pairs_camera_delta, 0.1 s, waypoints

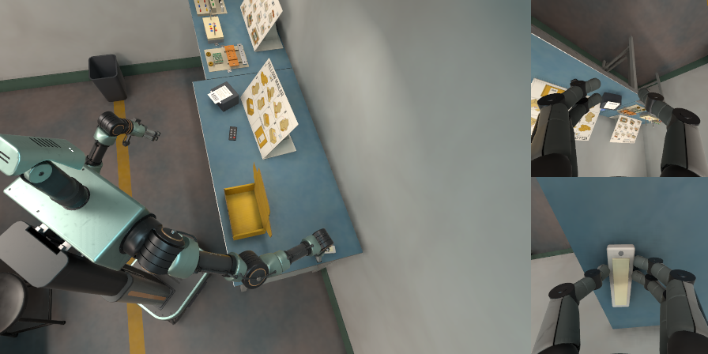R 231 338 1349, 5 40 91, -13 -91 40, 29, tips 0 -22 145, 12 26 146, -12 24 147. L -511 -204 1303, 22 -4 97, -83 -53 16, 50, tips 0 34 146, 12 -33 147, -12 -33 147. Base. Camera 2167, 8 -41 -91

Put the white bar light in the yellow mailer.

R: position x=+5 y=-24 z=-53 rotation rx=+0.1 ry=+0.3 rz=+0.8 grip=-14 thumb thumb_x=+0 thumb_y=+10 thumb_z=-3 index index_x=+0 index_y=-5 index_z=-1 middle middle_x=+0 middle_y=-11 middle_z=-3 | L: position x=-1 y=+0 z=+0 grip=-1 thumb thumb_x=+0 thumb_y=+0 thumb_z=+0 index index_x=+0 index_y=+0 index_z=+0 middle middle_x=+0 middle_y=+0 middle_z=+0 | base forward=+0 left=+0 turn_left=+0.0
